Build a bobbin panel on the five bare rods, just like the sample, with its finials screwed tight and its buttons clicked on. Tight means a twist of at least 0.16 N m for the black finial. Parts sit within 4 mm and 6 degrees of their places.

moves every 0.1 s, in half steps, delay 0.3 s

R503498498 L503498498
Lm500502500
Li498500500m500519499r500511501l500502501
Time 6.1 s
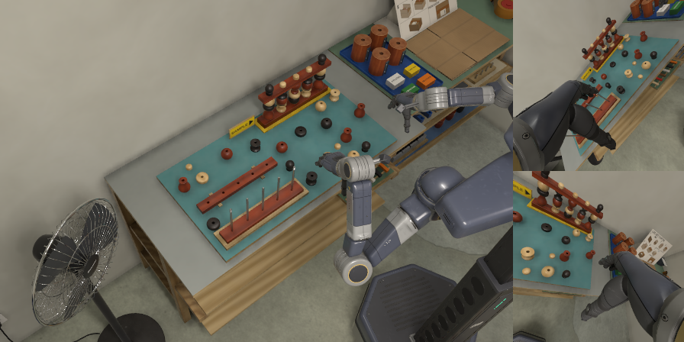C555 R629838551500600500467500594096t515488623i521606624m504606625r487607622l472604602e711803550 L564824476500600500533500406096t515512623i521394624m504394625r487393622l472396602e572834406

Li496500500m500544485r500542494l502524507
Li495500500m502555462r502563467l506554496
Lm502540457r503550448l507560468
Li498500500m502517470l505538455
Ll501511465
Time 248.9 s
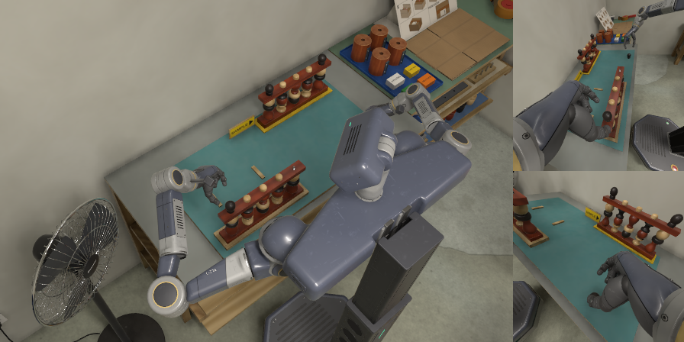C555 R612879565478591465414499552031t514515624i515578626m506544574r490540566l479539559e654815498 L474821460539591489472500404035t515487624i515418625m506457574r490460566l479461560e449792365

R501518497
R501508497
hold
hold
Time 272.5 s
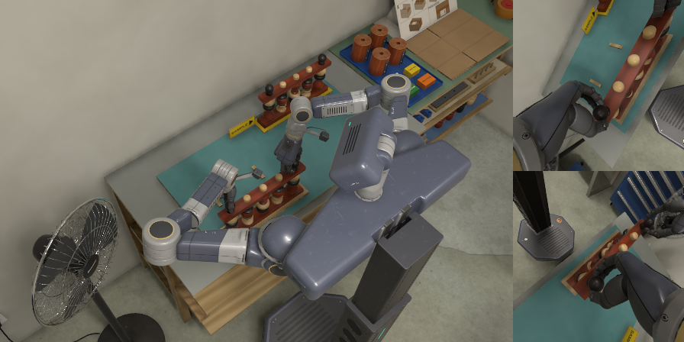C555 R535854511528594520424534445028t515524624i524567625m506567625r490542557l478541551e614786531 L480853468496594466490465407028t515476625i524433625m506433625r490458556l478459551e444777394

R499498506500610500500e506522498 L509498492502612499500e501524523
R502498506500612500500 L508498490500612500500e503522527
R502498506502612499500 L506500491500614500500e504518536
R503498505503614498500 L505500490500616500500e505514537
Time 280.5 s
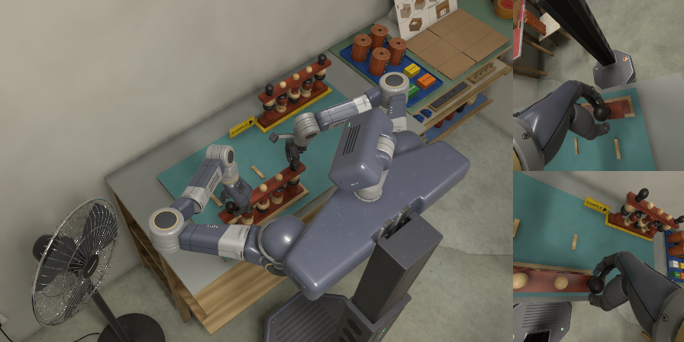C555 R534854512518594471450535579039t514519624i524573625m505573625r490541559l478540553e613784531 L481854468466594506407466516039t515481624i524427625m506428625r490459558l478459552e444785404

R499498491501388502500r500499503l500500503e506502498 L498498504500388500500r500500502l500500502
R500498493500388500500l500500502e498508501 L497498502500390500500r500500502
R504498491500390500500 L495498503500390500500r500500502l500500502
R504500491501392502500r500501501 L496498500500392500500r500500502
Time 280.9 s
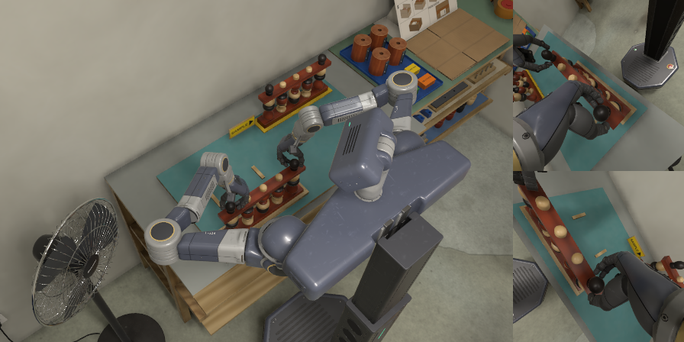C555 R534854511533594491409534523039t515520624i524574625m506574625r490539562l479539557e616783531 L481854468471594481422465448040t516481624i523426625m506426625r490460563l479461557e444783396

R505500492501394502500r500501501e476514503 L496498500500394500500r500500502
R507498493500394500500r500501501e474510505 L494500499500394500500e500498504
R508498495500394500500r500500501e464510504 L495500496500394500500
R507500496500390500500r500500501l500500501e460506504 L495498496500390500500
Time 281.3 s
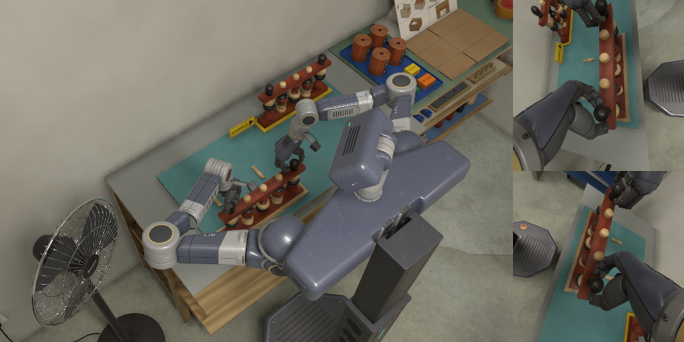C555 R534854511528594519421534448039t515519624i524574625m506574625r490540564l478539559e613786531 L480854468495594466486465407040t516481624i523426625m506426625r490460565l478461559e444778394

R508500497501386502500e462504503 L497500495500386500500
R511500498501384502500e463500502 L497500492500384500500
R510500501502384499500e459490503 L497500492500384500500
R509500504502384499500l501500500e461486501 L499498491500384500500
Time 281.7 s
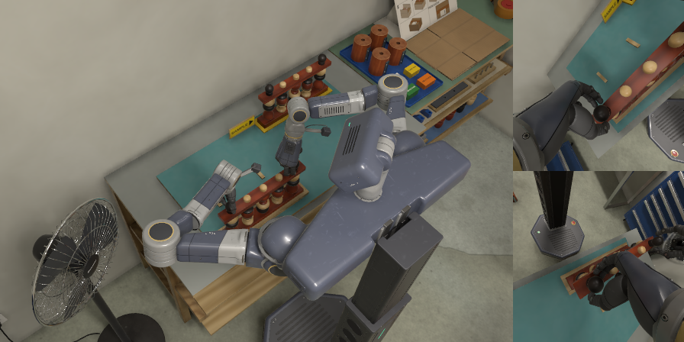C555 R535854511505594534485534407039t515520624i524574625m506574625r490540565l478539559e606788532 L479854468522594473559466427040t516481624i523426625m506426625r490460566l478461559e444778397

R508498505500384500500e469484501 L501498490500384500500
R506498506500384500500e477482501 L504500491500384500500
R503498505500388500500t500502500i499497500m500498500e479482501 L505500492499386498500t499497500i500502500m500502500
R504498502500424500500t500505500i499495500m500495500 L504498495499422498500t500495500i500505500m500505500
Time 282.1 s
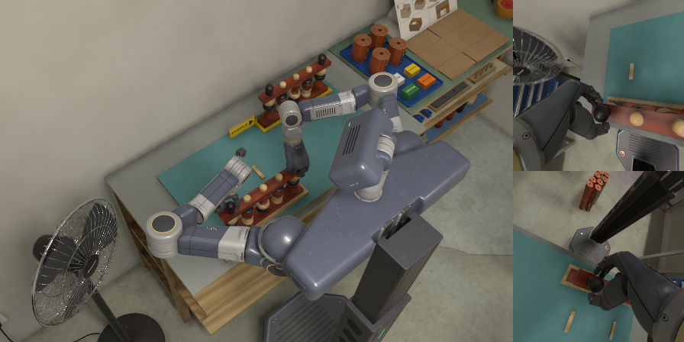C555 R535854511477594526563535430039t515520624i524574625m506574625r490540566l479539560e599785532 L479854467534594500594466500040t516481624i523426625m506426625r490460566l478461559e445782405

R503500501500468500500i500495500 L502498496500468500500t500495500
R502500499500492500500t500504500i500495500m500495500 L503500498500492500500t500501500i500505500m500505500
Rt500499500i500495500m500495500 Lt500501500i500505500m500505500
Ri500495500m500499500 Li501500500
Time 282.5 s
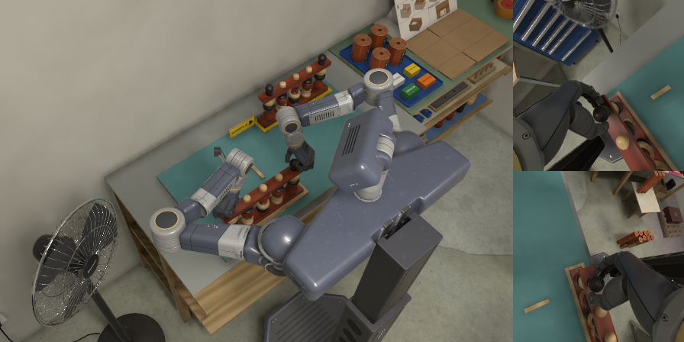C555 R536854511466594505593535485033t515522624i523570625m506571625r490540566l479539559e597782532 L480854467527594521573465559034t515479625i523429625m506430625r490460566l478461559e445787409

R501500497t500505499i500498499m500498499 Lt500497500i500501500m500501500
R501500497500504500500t501512498i499497499m500496498r500500498l500500498 L502498499500504500500t501491499i499504499m500502499r500500499
R500500496500540500500t501515497i499495498m500495498r500500497 L499498503501540502500t501488498i499506499m500504498r500500497l501500497
R497498492500586500500t501511498i499496499m500496499r500500497l501500497e504516500 L497500507501586502500e495476484
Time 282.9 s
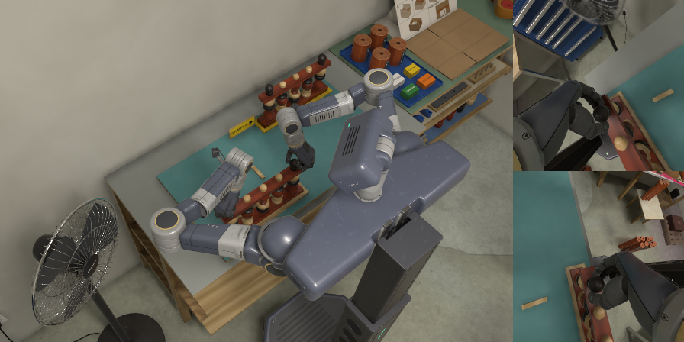C555 R536854511466594505593534487031t515522624i524567626m506568626r490540566l479539559e597782532 L480854467527594522572466560032t515479625i524432626m506433625r490460566l478461559e446787409

R496498490500610500500i499495499r500500497e512518500 L499498506500610500500t500489498i500506499m500506498r500500497
R496500490500616500500r500500497l501501497e519514500 L500498507500616500500r500500497l501500498
R495498492500616500500m500495498r500500497e526512500 L502498506501616502500l500500498
R494498494500616500500e532514498 L503498505503616501500r500500497l500500498e496484460
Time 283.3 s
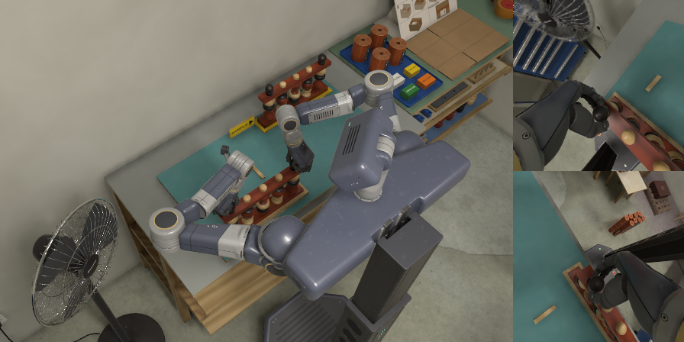C555 R535854511476594525565534433029t515524624i524567625m506568625r490540562l479539556e598785532 L479854468534594501594466504029t515477625i524433626m506433625r490460563l479461556e445783405

R492500495501616502500i499494498r500501497l500500498e537510498 L506498506502616499500r500500497l500500498
R493500497501616502500t501511498l500500498e538504497 L508498505500616500500t500488497l500499498
R493498500501612502500l500500498 L508498502501612502500t500487497i499506498m500507498r500499498l500499498
R494498502500608500500t501513497r499501498l500501499e531494497 L507498500503608501500t500485497i499507498
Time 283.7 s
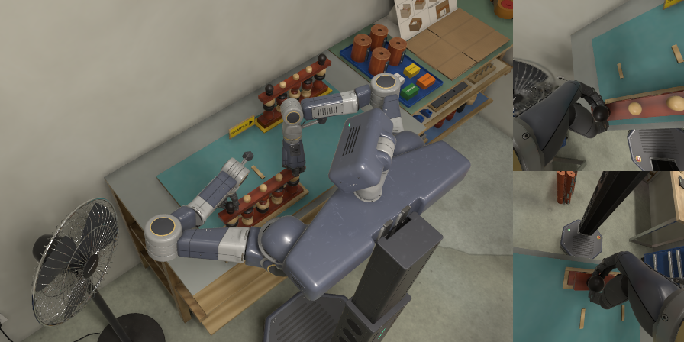C555 R535854511501594535499535406028t515524624i524567625m506567625r490540559l479540554e605787532 L480854468525594477569465436029t515477625i524434626m506434625r490460559l479460554e444779397

R494498502498606501500t501514497i499493499m500495499l500501499 L507498500500606500500t500487497i499506498r500499499l500499499
R495498503501604502500t501515497r500501499 L508498497500606500500t500490498i499505499m500506498r500499499l500499499e501512502
R498498504501606502500r500502499l500501499e519482497 L510498496500608500500e498512504
R498498504500608500500 L508498495500610500500r499499499e500518514
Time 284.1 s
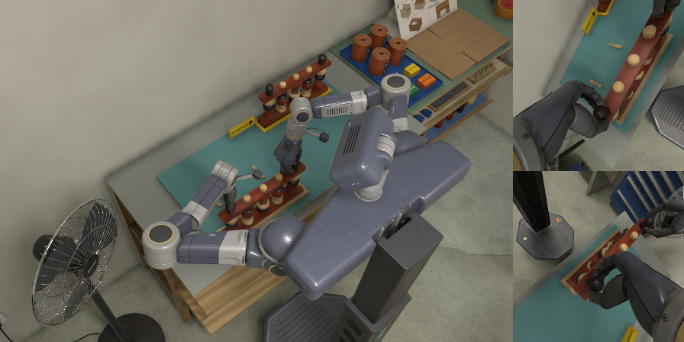C555 R534854511528594520423534446028t515523624i524566625m506567625r490541556l478541552e613787531 L480854468496594465490465407028t515477624i524434625m506434625r490459557l478459552e443780394

R499500506500610500500e512516497 L507500493500610500500t499489498r499499499e499522520
R502500506500612500500 L506500491502610499500e503518527
R504498507500612500500 L504498491500612500500e503516531
R504500507502614499500t504515496 L502498492500614500500e505514537
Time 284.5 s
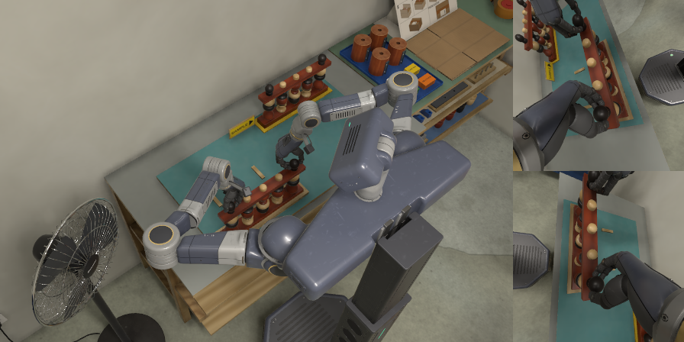C555 R534854511534594496407534510028t514523625i524566626m506566625r490543556l478542551e617786531 L481854468474594477430465437028t516477625i524434626m506434625r490458556l478458551e444783396

R506500506502616499500 L501500490501616502500r500499499
R507500503502616499500 L498500489501616502500m500505498e507498541
R508500502501616497500 L498500489500616500500e507494536
R509498499501616497500e456516505 L495500492500616500500e507490536
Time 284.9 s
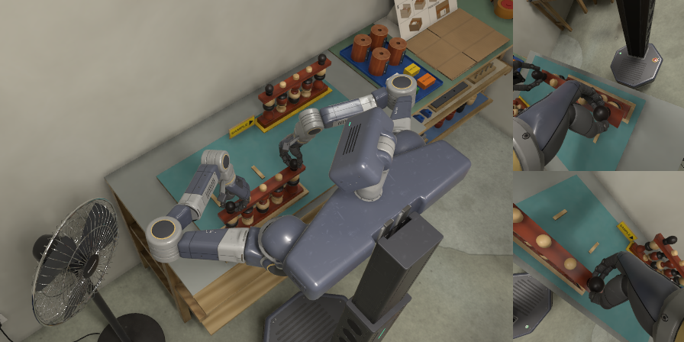C555 R534854512518594471447534577028t514523624i524566626m506567625r490543556l478542551e614788531 L481854467466594505407466513029t515477625i524434626m506434625r490458556l478458551e444786403

R509500499501618497500e454516503 L494500494500616500500e508486531
R510500496499618498500e460522500 L494500494501616502500t499487497m500506498e507484526
R508498495501602497500t503510498i499496499m500497499e467518500 L495500496501602502500t499491498i499504499m500504499e503486519
R505498497501560497500t501502500i500499500m500499500e478510500 L497498499498560501500t500498500i500501500m500501500
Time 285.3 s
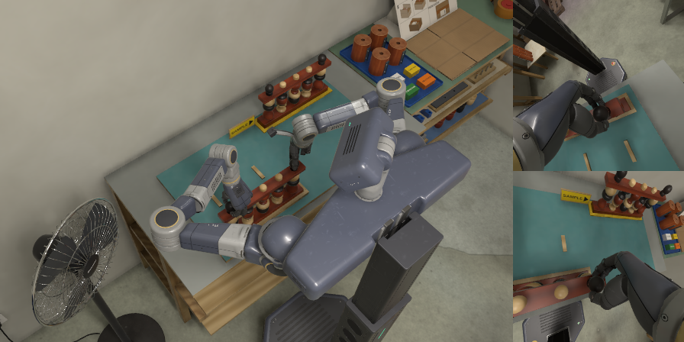C555 R535854512489594467527535590028t514524624i524566626m506567625r490543556l478542551e606792532 L480854467482594529451466580029t515477625i524434626m506434625r490457556l478458551e446784410

R502498499499506498500t500499500i500501500m500501500 L500498500500506500500t500501500i500499500m500499500
R498500501499446498500t500498500i500502500m500502500e511482502 L504500500500446500500t500503500i500498500m500498500
R495500503500402500500t500497500i500503500m500503500 L508500502500402500500t500504500i500496500m500497500
R494498502500386500500t500496500i500506500m500505500r500499501l500500501e532466501 L509498504500386500500t500505500i500494500m500494500r500500501l500500501e494516480
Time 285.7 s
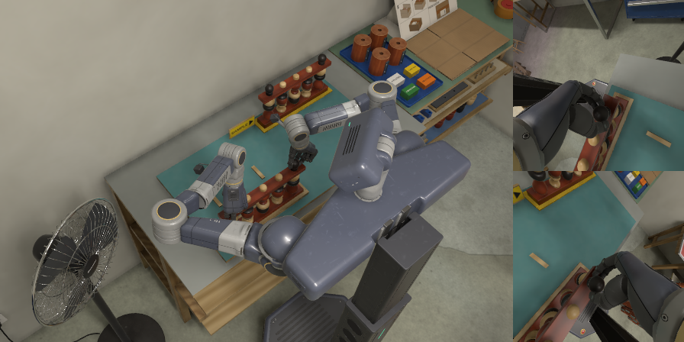C555 R535854512476594475563535569030t514522624i525567626m506568625r490543556l478542551e602794531 L480854467497594534491466594031t515478625i524433626m506433626r490457556l478458551e446782412

R494498499502384499500t501496500r500498504l500498504 L508498502500384500500t500501500i500494500m500494500r500501504l500501504e495508477
R495498496502384499500t501499500l500499503e535474499 L505498504500384500500t500499500i499497500m500497500r500503505l500501503
R496498493500384500500t501501500i499501500r500499506l501498505 L503498505500384500500r500502506l501502505
R496500493500384500500r500499505l501500503e533486496 L503498505500384500500r500501503l500500503e495504465
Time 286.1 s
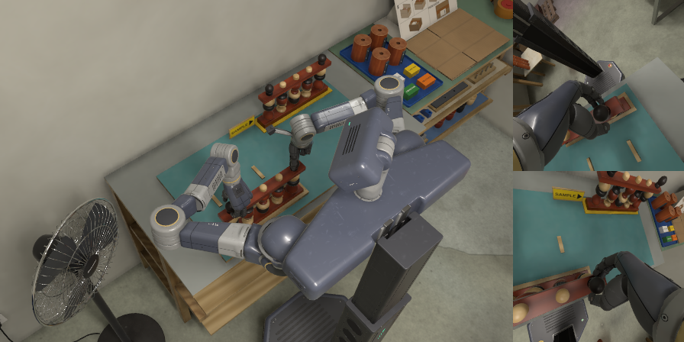C555 R534854512502594466493534594040t514518624i525573626m506573626r490542557l478541552e608787532 L481854467473594521426466558041t515483625i524427626m506427626r490458557l478459552e445785408

R496500493500384500500r500500504l500500503e524486497 L502500506500386500500t500499500r500500502l500500503
R497498492500388500500t500501500r500500502l500500502e515494498 L499500506500388500500r500500502
R499500491501390502500r500500502e511502498 L498500504502388499500
R502500492501390502500 L497498502500390500500r500500502l501500501
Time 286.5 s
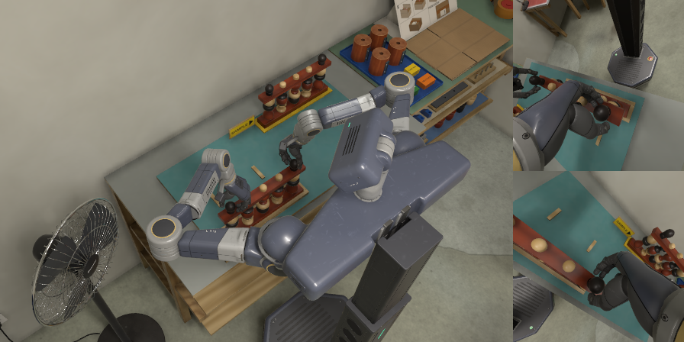C555 R534854512528594480423535554040t515519624i524574626m506574626r490540564l478540557e615784531 L481854468466594492408465479040t515481625i523426626m506426626r490460563l478460557e444785400

R504498491500388500500l501500501 L497498502500390500500r500500502
R504498491500390500500r500500501 L497500502500392500500e499482487
R505500492500394500500 L496500500500394500500l500501501
R506500494500392500500e474512505 L494498499500392500500
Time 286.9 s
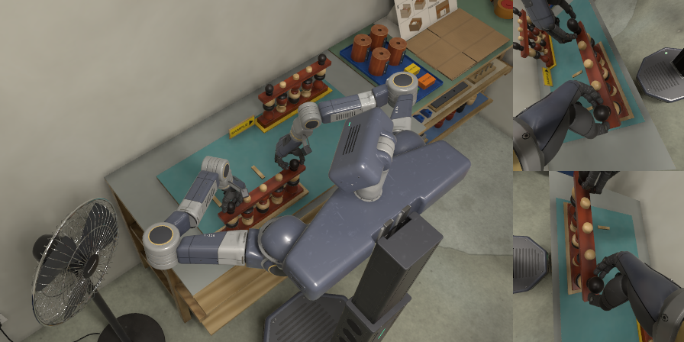C555 R534854511533594508409534478039t515520624i524574626m506574626r490540565l478540559e615785531 L480854468483594470455465418040t515481625i523426626m506426626r490460565l478460558e443782394

R507498496500390500500l500499501e467506504 L493498497500390500500e501502509
R510498496500388500500e464506504 L495500496500388500500
R510500496500386500500e460498504 L497500495500384500500
R508500497501384502500e462498503 L497500492500384500500
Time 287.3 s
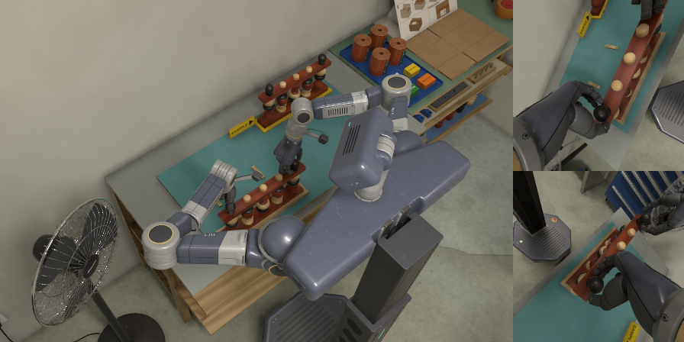C555 R535854511517594530454534418039t515520624i524574626m506574626r490540566l479539559e610788532 L480854468511594467530466411040t515481625i523426626m506426626r490460566l478461559e443780394

R510500501500384500500e466494503 L497498492500384500500
R509500504500384500500e465490501 L499498491500384500500
R508500505502384499500e468484502 L501500490500384500500
R505500504502384499500e472480501 L504500491500384500500
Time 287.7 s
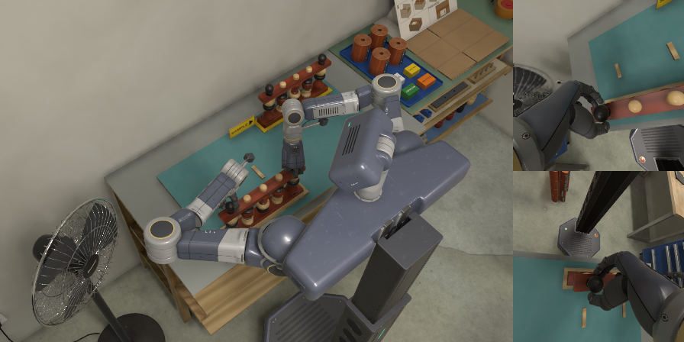C555 R535854511487594532534534412039t515520624i524574626m506574626r490540566l479539560e602787532 L479854468532594488588466467040t515481625i523426626m506426626r490460566l478461559e444782400

R503498505500386500500t500502500i500497500m500498500 L505498492499384498500t500497500i500503500m500502500
R504498502500418500500t500505500i500493500m500494500 L504498495499418498500t500494500i500506500m500506500
R503500501500464500500 L502502496500464500500i500507500
R502498499500490500500t500501500i500493500m500494500 L501500497501490502500t500499500i500507500m500506500
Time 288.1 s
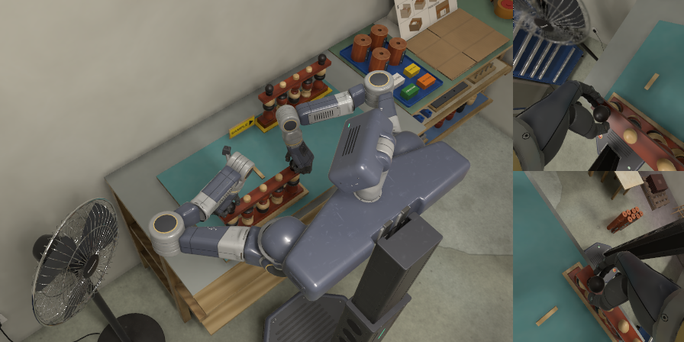C555 R535854511467594511589535472038t515520624i524573626m506574626r490540566l479539560e597784532 L479854467530594518581466547038t515480625i523427626m506427626r490460566l478461559e445789407

Rt500499500i500493500m500494500 Li500507499m500506499
Rt500503499i500497499m500498499 Lt500496499i500503499m500501499
Rt500510498i499496498m500497498r500500498l500501498 Lt501489498i500503499m500502499r500500499l501500499
R499498498500502500500t501516497i499494498m500496498r500500497l501500497 L502498499500502500500t501483496i499505498m500504498r500500497l501500497
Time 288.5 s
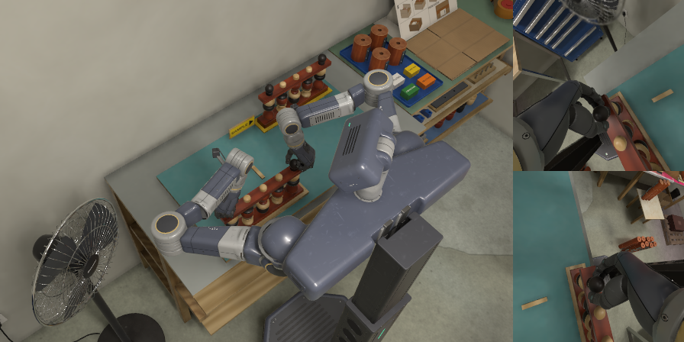C555 R536854511466594505593534487031t515521625i524566627m506567626r490540566l479539560e597783532 L479854467526594522572466560031t515479625i524434626m506434626r490460566l478461559e446791408

R500498496500534500500t501513497i499494498m500495498r500500497l501500497e497500499 L501498502500534500500m500505498e497484495
R497498492500580500500t501510498r500500497l501501497 L498498504500578500500t501487497r500500497l501500497
R496498490501606502500t501509498m500495498r500500497l501500497e514514500 L498498504500604500500t501489498r500500497e493466478
R496498490501610502500t501508499i499494499r500500497l500500498e519514500 L499498506500610500500t501490498l501499498
R496498493500610500500t501507499i499495499m500496499r500500497l500500498e523514499 L502498506500612500500i499505499m500504499r500500497l500500498
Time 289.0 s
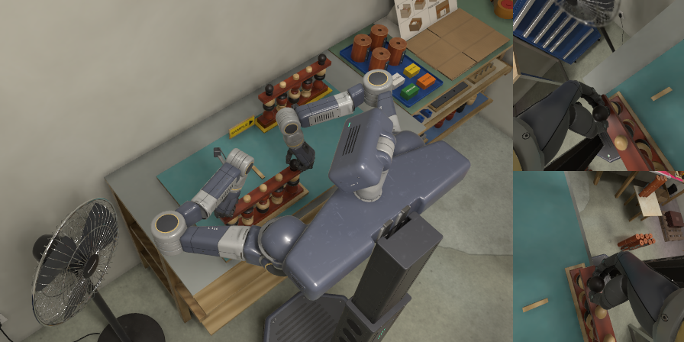C555 R535854511469594515585534460028t515524624i524566626m507568625r490540563l479539556e597784532 L480854468532594513586466537028t515476624i524434625m506433625r490460563l479461556e445788407

R494498494498610501500l500500498e532514498 L502498506502612499500t500490498l500500498
R492498495498610501500r500501497l500501498e532510498 L503498505502610499500r500499497l500500498
R493498497500610500500m499497499e537506498 L507498503503610501500t499491498l500499498
R494498499500612500500l500501499 L508498502503612501500
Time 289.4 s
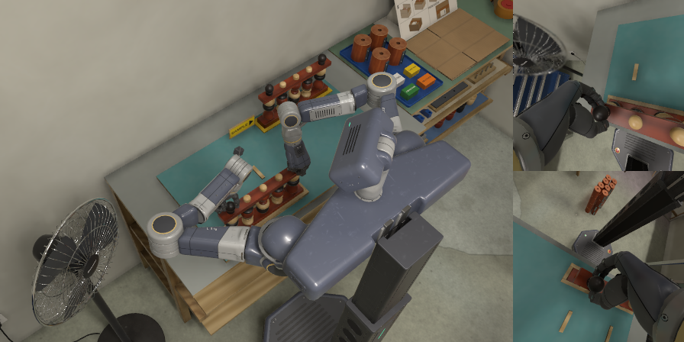C555 R535854511490594533527534410029t515523624i524566626m507568625r490540559l479540553e603787532 L479854468531594485585465460029t516477624i524434625m506433625r490460560l479460554e444782400

R493498500501612502500r499501499l500501499e536498496 L508498502500612500500
R494498502501608502500t502507499m500498499r499502499 L507498500500608500500i500505499r500498499l500499500
R497498502500606500500e527486497 L506498498502606499500m500503499e498508497
R498498504500608500500r500501500 L508498497502608499500
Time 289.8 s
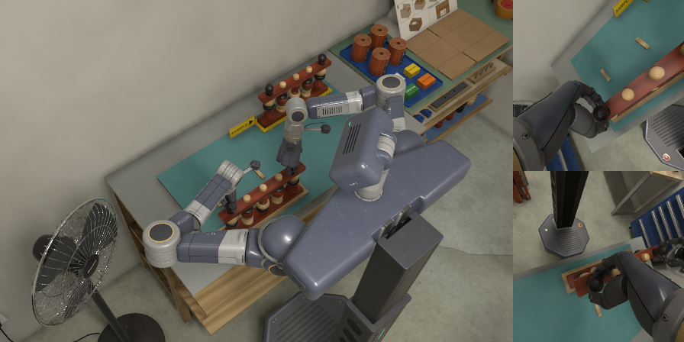C555 R534854511518594529449534421029t515523624i524566626m506567625r490541557l478541552e610788532 L480854468509594466525465410029t516477624i523434625m506433625r490459558l479460552e443781394

R498498504500610500500t502508499 L507498496501610502500
R499498503500610500500t502507499i499496499m500499500r500500501l500500501e507482500 L507498493501612502500e502518522
R502498503500610500500 L507498493500612500500e502516525
R503498505500612500500t503509498 L505498492500612500500e502514529
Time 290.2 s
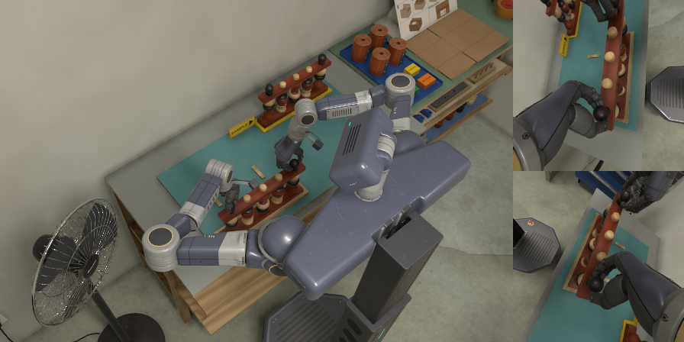C555 R534854511533594510410534474029t514522624i524566626m506567625r490543557l478541551e616785531 L480854468486594469460466415029t516477624i524434626m506433625r490458557l478459552e443784394

R503500505500612500500 L504498491500612500500e504510536
R505498504500612500500t503508499 L504498491500612500500e505508537
R507498503500612500500 L501498490500612500500e506500539
R507500500501612497500 L499498491501612502500e507492541
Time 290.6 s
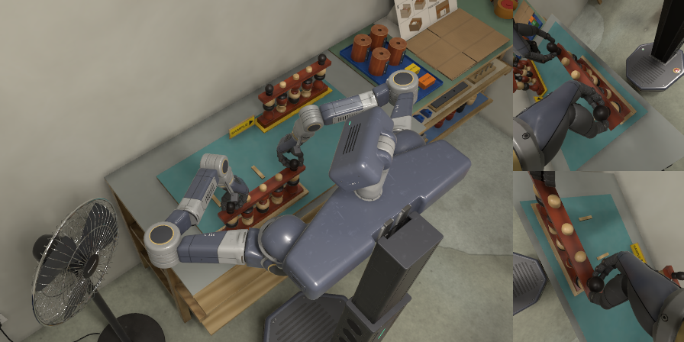C555 R534854512526594478426534558029t514523624i524566626m506567625r490543558l478541552e615783531 L481854468466594494407466484029t516477624i524434626m506433625r490458557l478459552e444786400

R509498499501610497500 L496498490499612503500e507492536
R509498499502582499500t501506499m500497499l501500500 L497498492498582501500t496491499e506492527
R504498500500538500500t501504499i499497499l501500501 L501498497498536501500e504494517
Rt501505499r500499501
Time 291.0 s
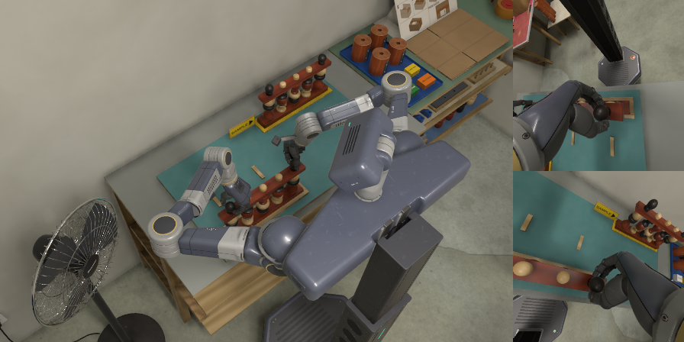C555 R535854512501594466495534594029t516523625i524566626m506569626r490543558l478541552e608785532 L480854467474594522427466559029t517477624i524433626m506432625r490458557l478459552e445786407

Rt500506499i499497499
Rt500507498i499496499m500496499
Rt500515496i499492498m500493497 Lt499484495i498510497m501508497r499500501l500500501
Rt501524493i498488497m500488496 Lt500475492i498515496m500512496
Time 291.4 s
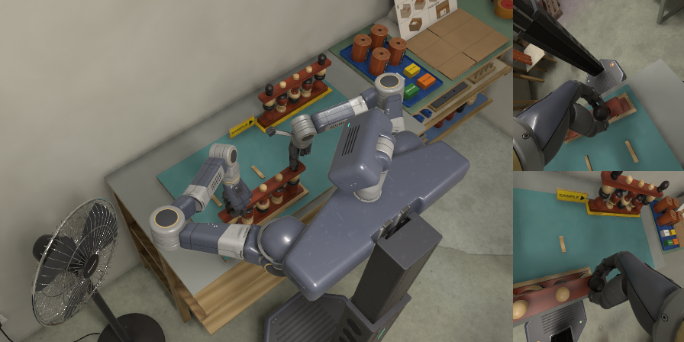C555 R534854512495594466510534593029t516523625i524566625m506568625r490542559l478541553e606787532 L480854467477594525437466570029t515476625i524433626m506433625r490458557l478459552e445785409

R506498498500508500500t502528491i498486496m500486495r500501499l500500499 L501498497500510500500t501471490i497516495m500514495l501500500
R506498498499522498500t502528491i498486496m500486495r500501498l500500498 L501498497501526502500i497516495r500499499l500500499
R506498498499532498500t502529490 L500498496501534502500
R508498497500536500500r500501498 L500498496501536502500r500499498
R508498497500536500500l500501499 L500498496501536502500
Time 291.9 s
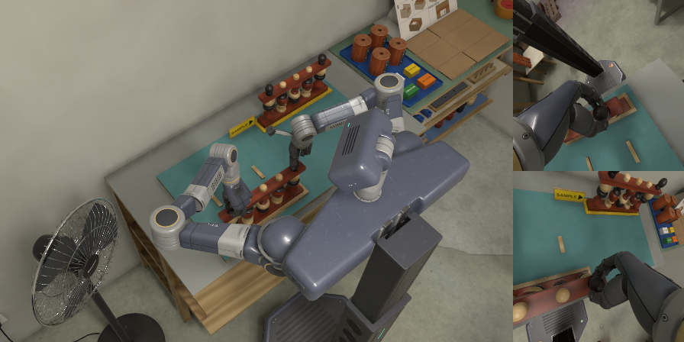C555 R535854512493594466518534592027t515524624i524564625m507567625r490542558l478541552e606787532 L480854467480594527443466575027t516475624i523433626m506433625r490458558l478459552e446785409

R508498497499536498500 L498498497501536502500e502492506
R508498497499536498500 L498498497501536502500t497471490l501500499
R508498497500536500500t507529490m498485494 L498498497499536503500
R508498497500536500500 L495498496499538503500
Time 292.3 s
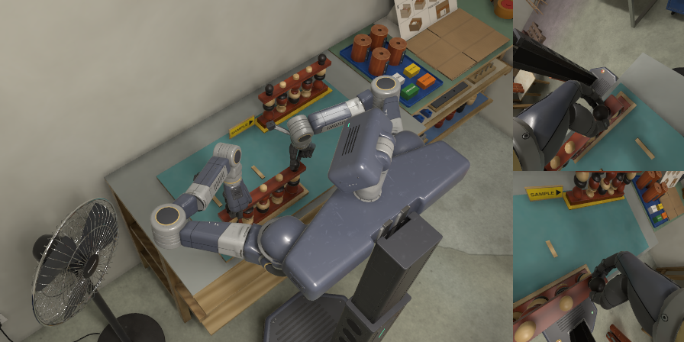C555 R535854512484594470542534584026t512524624i525563625m507568625r490543556l478542551e603790532 L481854467488594532465466587027t518475625i523433626m506434625r490457556l478459551e446784410

R507498496499536498500 L496498498501538502500e500490504
R507498496499528498500t510529490 L499498498500528500500t495472490i499517495
R507498496 L502498499500512500500
hold
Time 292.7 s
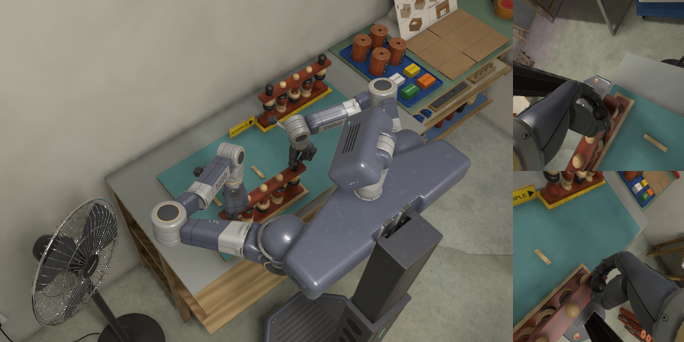C555 R535854512477594476564534569025t511525624i525562625m506568625r490543556l478542551e601792532 L480854467497594534493466594026t518475624i523434625m506433626r490457556l478459551e446783411

R505498497497502499500
Lt494473491i498513496m500515494
R502498499500500500500t511529490
hold
